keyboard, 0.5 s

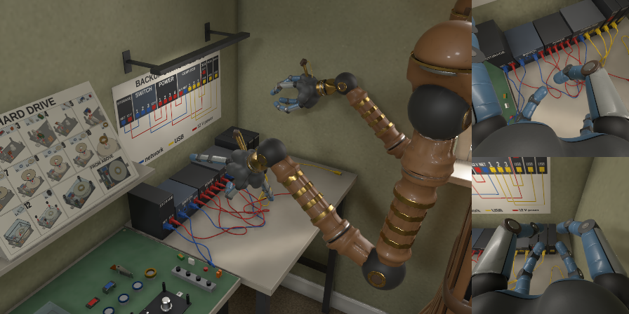R 168 679 1705, -79 36 49, 59 66 46, 43, tips 0 -32 179, 31 0 179, 0 31 179, -32 0 178. L -18 793 1267, -40 68 61, 33 -51 79, 24, tips 0 22 163, 146 0 157, 0 -22 163, -146 0 157. Base. Camera 1011, 0 49 87, 100 0 0

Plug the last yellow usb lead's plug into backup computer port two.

R> x1 L> d13 f14 w12 k2 e3 l1 x1
